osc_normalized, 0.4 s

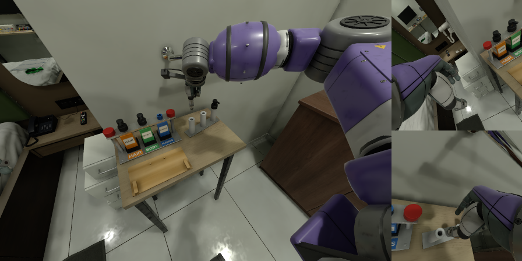R 596 -245 161, 2 -1 -100, 88 -47 2, 20, tips 15 22 124, 15 71 125, 7 44 74, -10 40 66. L 445 239 222, 1 0 -100, -100 0 -1, 47, tips 15 -16 125, 24 -78 126, 6 -78 125, -10 -40 66. Base. Head -29 45. Camera 184 -39 456, 62 -34 -70, -48 -88 0

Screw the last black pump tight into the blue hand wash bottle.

[0.067, -0.551, -0.033, 0.007, -0.015, -0.328, 0.58, 0.000, 0.000, 0.000, 0.000, 0.000, 0.000, 0.000, 0.000, 0.000, 0.000, 0.000, 0.000, 0.000, 0.000, 0.000, 0.000, 0.000, 0.000, 0.01, 0.000, 0.000, 0.000, 0.000, 0.000, 0.000, 0.000, 0.000, 0.000, 0.000, 0.000, 0.000, 0.000, 0.000, 0.000, 0.000, 0.000]
